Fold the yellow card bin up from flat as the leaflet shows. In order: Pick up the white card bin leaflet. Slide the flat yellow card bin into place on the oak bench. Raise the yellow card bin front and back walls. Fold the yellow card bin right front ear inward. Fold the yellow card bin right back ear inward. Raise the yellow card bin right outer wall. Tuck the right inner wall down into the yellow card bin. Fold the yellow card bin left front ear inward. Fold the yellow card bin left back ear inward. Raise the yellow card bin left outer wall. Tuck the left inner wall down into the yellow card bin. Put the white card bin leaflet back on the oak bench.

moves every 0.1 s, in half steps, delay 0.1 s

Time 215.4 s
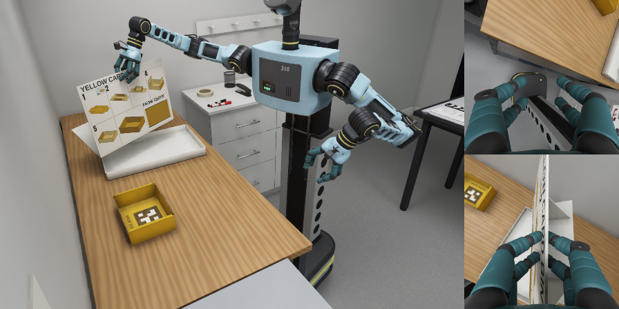C530 R384595574463586465416486553000t519495630i519508631m481503629r481490630e450579645 L557645468451585520439450561043t518530631i519470631m481470631r481530631e638630500

R568488391498470499500e483464466
R572490393499470502500
R576494394499470502500
R579494398497468501500
R582496401498468499500
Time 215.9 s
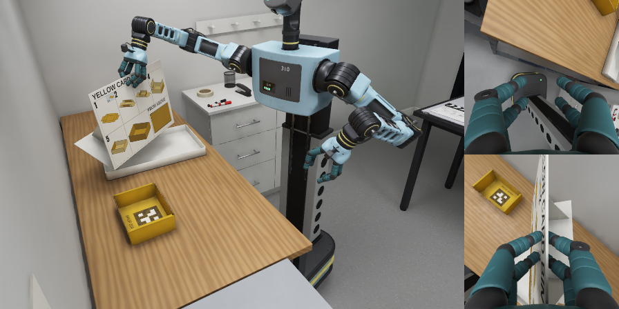C530 R398593551471586458407486534000t519495630i519508631m481503629r481490630e447571637 L557645467451585520439450561043t518530631i519470631m481470631r481530631e638630500

R585496404498468499500
R588498408500468500500
R593498412498468499500e489470451
R596498413498468499500i500468478m500476483r500528483e490472449
R599504418498468499500e490476449
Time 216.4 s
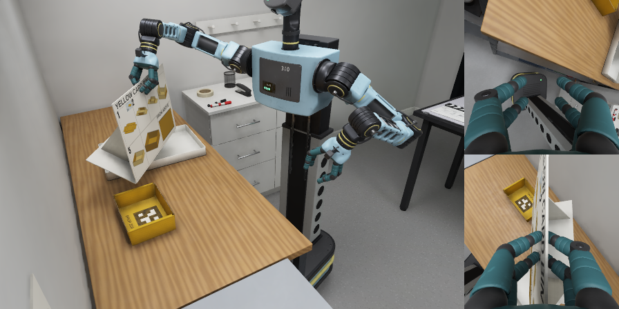C530 R415593531482586453402486513000t519495630i519508631m481503629r481490630e445563628 L557645467451585520439450561043t518530631i519470631m481470631r481530631e638630501

R602510422498468499500
R604516427498468499500
R604520431498468499500
R607524435498468499500
R608526439500468500500
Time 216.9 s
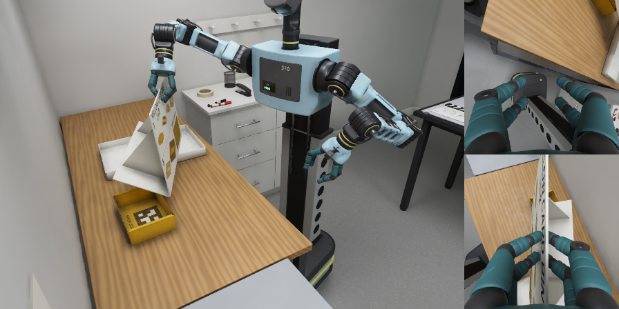C530 R436597514493586450401486490000t519495630i519508631m481504629r481490630e443558616 L557645467451585520439450561043t518530631i519470631m481470631r481530631e638629501

R612530445500468500500e497490441
R612530449498468499500
R614536455498468499500
R610538459498468499500
R598544470498472499500
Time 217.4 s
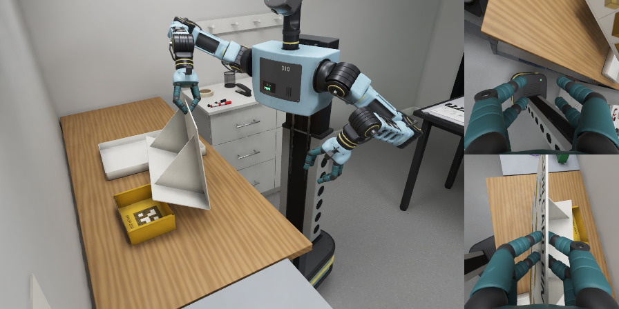C530 R459604502505586450406487468000t519495630i519508631m481504629r481490630e443555604 L557645467451585520439450561043t518530631i519470631m481470631r481530631e638630501

R580548477498478499500
R550548487498486499500
R526544495
R508528501
R503514503
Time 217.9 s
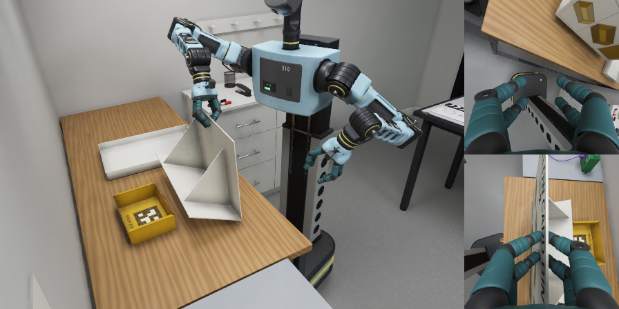C530 R472614497511586450411487457000t519495630i519508631m481504629r481491630e444556597 L557645467451585520439450561043t518530631i519470631m481470631r481530631e638630501

hold
hold
hold
hold
hold
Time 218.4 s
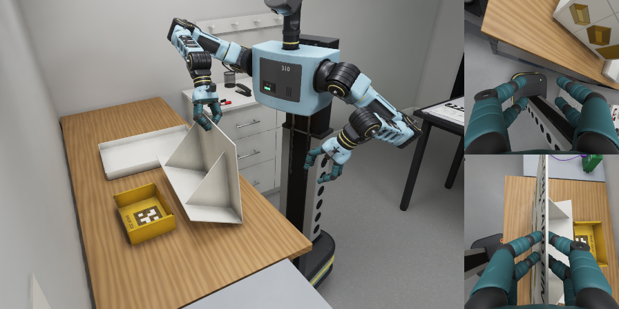C530 R472615497511586450411487457000t519495630i519508631m481504629r481491630e443556597 L557645467451585520439450561043t518530631i519470631m481470631r481530631e638630501

hold
R498498506
hold
hold
hold
hold
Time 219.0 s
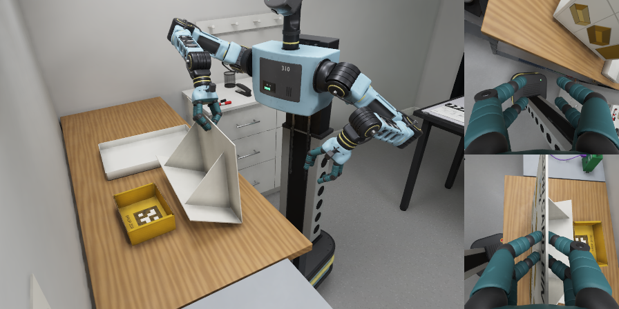C530 R472615497511586450411487457000t519495630i519508631m481504629r481491630e443556597 L557645467451585520439450561043t518530631i519470631m481470631r481530631e638630501

R528502515498500499500
R554506527496500499500e502496505
R569508533
R561508530496500499500
R538510519499500497500
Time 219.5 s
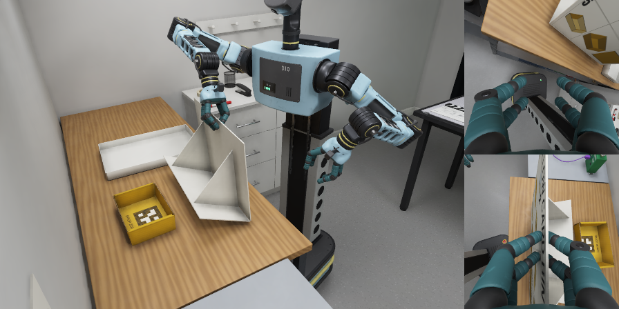C530 R481617501512585448411487457000t519495630i519508631m481504630r481491630e444555598 L557645467451585520439450561043t518530631i519470631m481470631r481530631e638630501

R510514506500500496500
R487514495503498493500
R470510488504498489500
R455508483508498486500
R444508478508500484500
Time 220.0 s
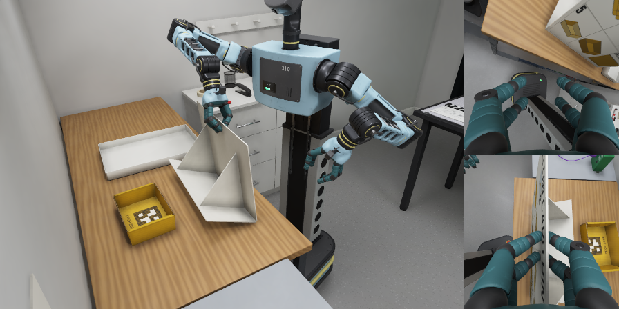C530 R479620500518585450410493456000t519495630i519508631m481504629r481491630e442558598 L557645467451585520439450561043t518530631i519470631m481470631r481530631e638630501

R437512473508500484500e491524484
R434518470508500484500e496518477
R435522468508500484500e498514471
R438524471506500485500e495526468
R444524474505498487500i500467476m500476484e495528470
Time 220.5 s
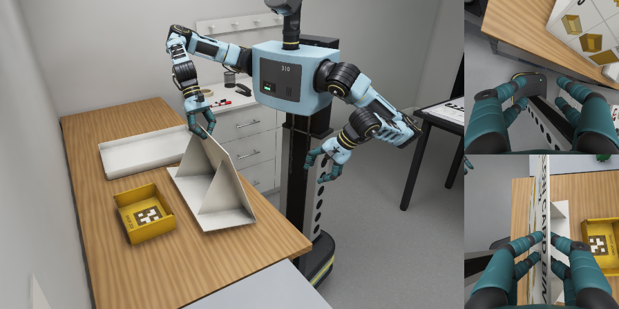C530 R466623494529585456410508457000t519496629i519509631m481504629r481491630e441563593 L557645467451585520439450561043t518530631i519470631m481470631r481530631e638629501

R451524477504498489500e496528471
R459522480504498491500e501518470
R467518485503500493500t499516491e504508474
R480512492e504500484
hold
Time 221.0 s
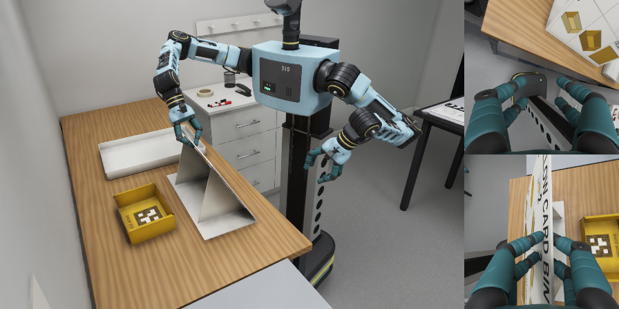C530 R458627490536584460411518457000t519497629i519510631m481504630r481490630e441566587 L557645467451585520439450561043t518530631i519470631m481470631r481530631e638630501

hold
hold
Rt500512494i500472483m500481489r500522488
R499500502497498501500t500504498i500490496m500493497r500508497
Rt500499500i500501500m500501500r500499500
Rt500497500i500503500m500503500r500497500
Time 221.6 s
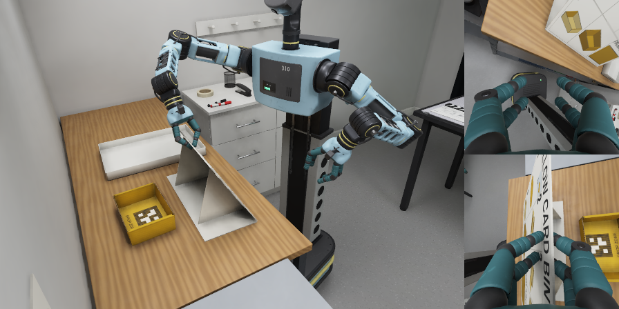C530 R457628489536584460411517457000t519496630i519511632m481505630r481489630e441566587 L557645467451585520439450561043t518530631i519470631m481470631r481530631e638630501

Rt500495500i500504499m500505499r500495500
Rt500480501i500515499m500519500r500482500
Rt500471502i500527499m500530501r500469500
Rt500468501i500528499m500532501r500470500
Ri500519499r500483500
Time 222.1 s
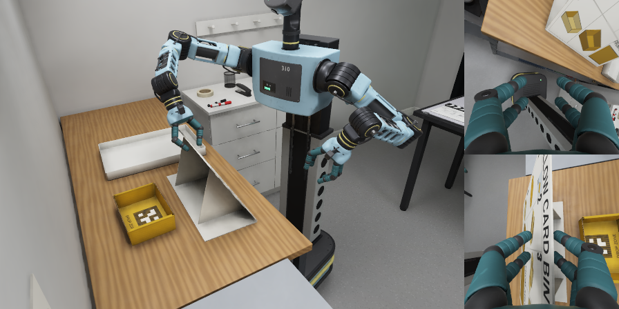C530 R457628489536584459412517457050t519468632i519534632m481531631r481463631e441566587 L557645467451585520439450561043t518530631i519470631m481470631r481530631e638630501

R501498503
Ri500503500
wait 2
R500496504
R497490507
R490472513
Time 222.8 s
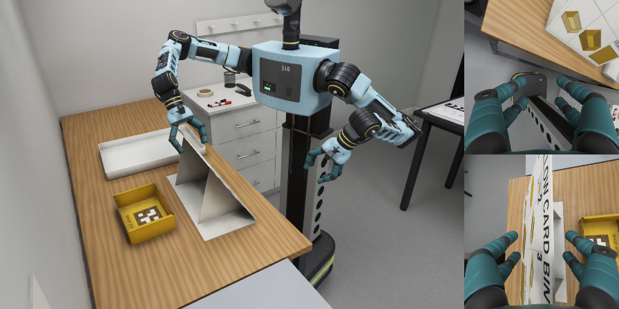C530 R457627490536584459412517457069t519457631i519543631m481543631r481457631e441566587 L557645467451585520439450561043t518530631i519470631m481470631r481530631e638630501

R482454523
R475430537502502501500
R469418552501504503500
R472414571502508505500
R481422587505512509500
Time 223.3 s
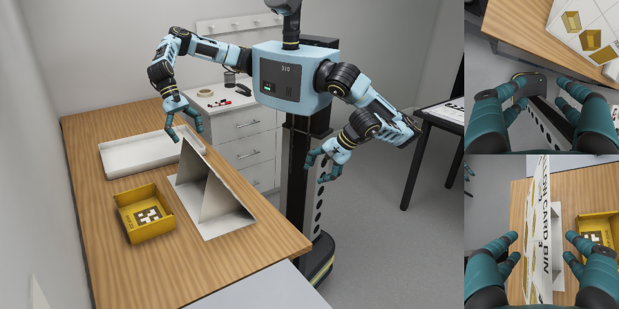C530 R453616496534584459411516458070t519457631i519543631m481543631r481457631e441561596 L557645467451585520439450561043t518530631i519470631m481470631r481530631e638630501

R495438601508518512500
R504452611509524514500
R511464616509526514500
R514468617511528515500
R516470618511528517500e523512601
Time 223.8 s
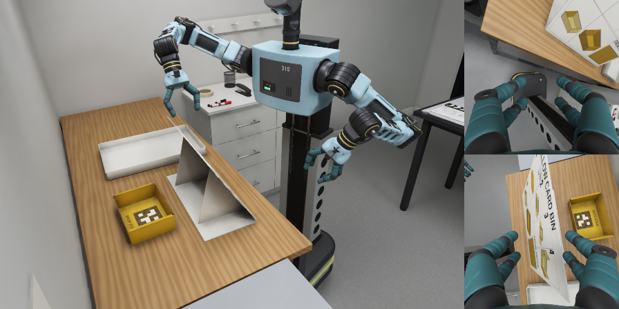C530 R452604517520589458404509473070t519457631i519543631m481543631r481457631e445556619 L557645467451585520439450561043t518530631i519470631m481470631r481530631e638630501

R515470615512528518500e521522594
R514474606511524515500
R513478593510522513500
R509482575509516510500
R507486554508514507500
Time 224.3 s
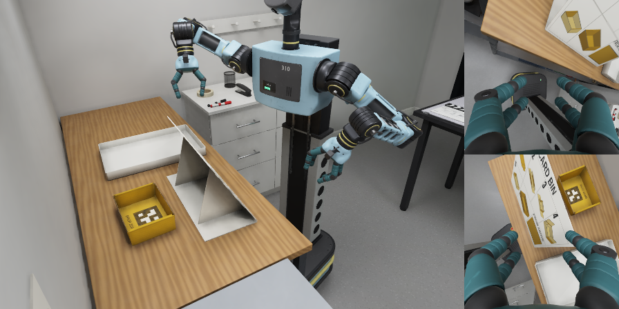C530 R454599539503592462400499491070t519457631i519543631m481543631r481457631e449563636 L557645467451585520439450561043t518530631i519470631m481470631r481530631e638629501

R504492534
hold
hold
hold
hold
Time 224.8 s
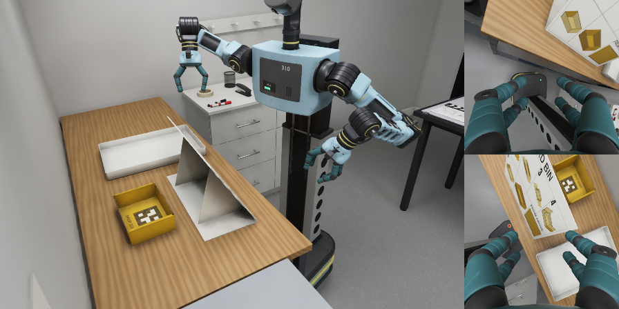C530 R455597545499593464400497496070t519457631i519543631m481543631r481457631e450564638 L557645467451585520439450561043t518530631i519470631m481470631r481530631e638629501

hold
hold
R504498501
hold
hold
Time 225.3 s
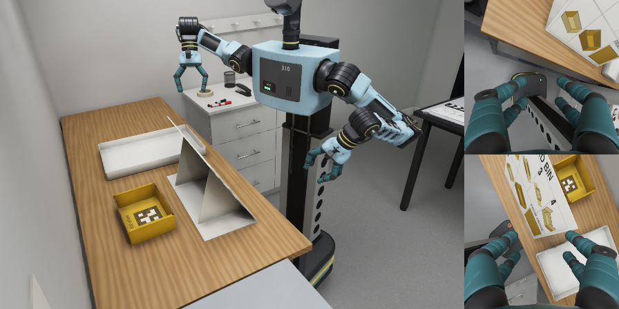C530 R455597545499594465400497496070t519457631i519543631m481543631r481457631e450564638 L557645467451585520439450561043t518530631i519470631m481470631r481530631e638629501

hold
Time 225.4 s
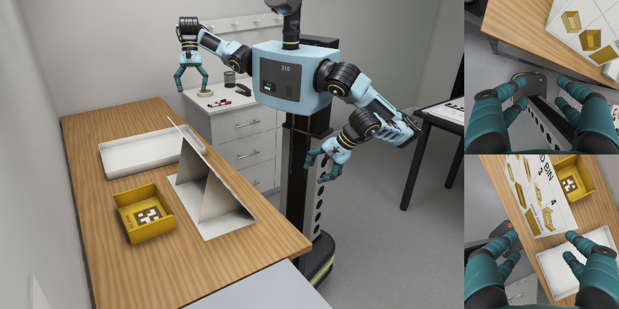C530 R455597545499594465400497496070t519457631i519543631m481543631r481457631e450564638 L557645467451585520439450561043t518530631i519470631m481470631r481530631e638629501

R501500503
done
